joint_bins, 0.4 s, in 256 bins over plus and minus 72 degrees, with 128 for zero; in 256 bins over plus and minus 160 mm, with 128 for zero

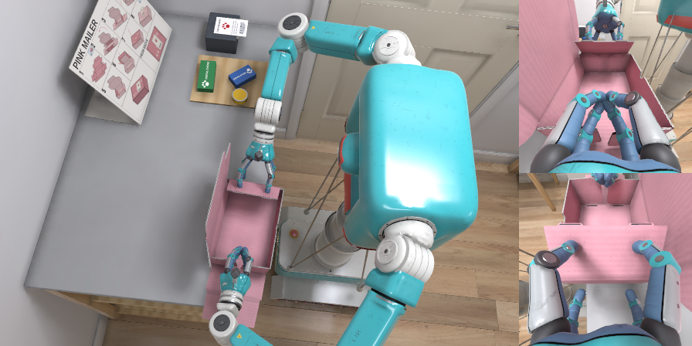R joints 59 40 -69 115 -111 44 -47, 371 23 941, 6 72 -69, 67 -54 -51, 98, tips 0 -56 123, 55 0 123, 0 55 123, -55 0 124. L joints 31 68 -53 93 -25 62 -151, 387 235 939, -8 -97 -25, -72 -12 69, 4, tips 0 10 123, 8 0 124, 0 -8 123, -2 0 121. Torso joints 482. Base. Camera 366 531 2115, 0 -42 -91, -99 -10 5

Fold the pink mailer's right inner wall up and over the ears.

136 120 124 122 128 142 134 199 128 128 128 128 128 128 128 128 128 128 128 128 128 128 128 129 128 127 128 0 128 128 128 128 128 128 128 128 128 128 128 128 128 128 128 128
